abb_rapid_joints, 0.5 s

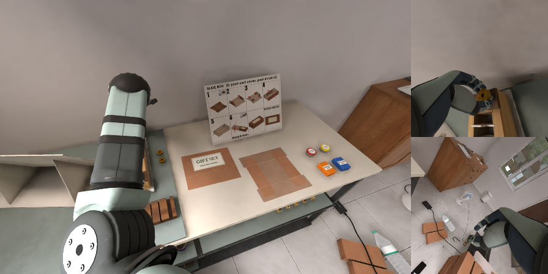R joints 123 19 0 62 15 -15 -3, 688 -418 215, 9 -5 -99, 89 -44 10, 6, tips 13 26 105, 13 52 106, 5 37 62, -8 34 55. L joints 122 42 -40 64 8 -20 37, 370 751 131, 0 0 -100, 2 -100 0, 22, tips 13 -21 104, 20 -56 105, 5 -57 105, -9 -36 46. Torso joints 747. Base. Head 42 45. Camera 115 57 683, 52 48 -71, 68 -74 0
T_ROB_R: MoveAbsJ [122.7,18.7,-0.1,61.8,15.0,-15.3,-3.3], vmax, fine, tool0;
T_ROB_R: g_MoveTo 6.1;
T_ROB_R: Set_thumb [12.6,25.8,104.8];
T_ROB_R: Set_index [12.8,52.3,105.5];
T_ROB_R: Set_middle [5.1,36.6,62.4];
T_ROB_R: Set_ring [-8.4,33.8,55.2];
T_ROB_L: MoveAbsJ [121.6,42.1,-39.7,64.5,8.2,-20.1,36.7], vmax, fine, tool0;
T_ROB_L: g_MoveTo 22.1;
T_ROB_L: Set_thumb [12.8,-21.4,104.4];
T_ROB_L: Set_index [20.3,-55.8,105.3];
T_ROB_L: Set_middle [5.2,-56.5,105.2];
T_ROB_L: Set_ring [-9.1,-36.1,46.5];
Set_torso [747.3];
Set_base [0.0,0.0,0.0];
Set_head [42.5,44.9];

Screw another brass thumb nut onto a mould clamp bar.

T_ROB_R: g_MoveTo 6.3;
T_ROB_R: Set_thumb [12.4,25.3,104.3];
T_ROB_R: Set_index [13.0,53.0,104.8];
T_ROB_R: Set_middle [4.7,36.9,61.7];
T_ROB_R: Set_ring [-8.4,33.8,54.6];
T_ROB_L: MoveAbsJ [119.9,42.2,-38.8,63.6,8.8,-20.1,37.4], vmax, fine, tool0;
T_ROB_L: g_MoveTo 7.2;
T_ROB_L: Set_thumb [13.5,-33.3,101.6];
T_ROB_L: Set_index [18.7,-49.8,103.2];
T_ROB_L: Set_middle [4.5,-50.8,102.9];
T_ROB_L: Set_ring [-9.1,-36.2,46.4];
Set_head [42.4,44.9];
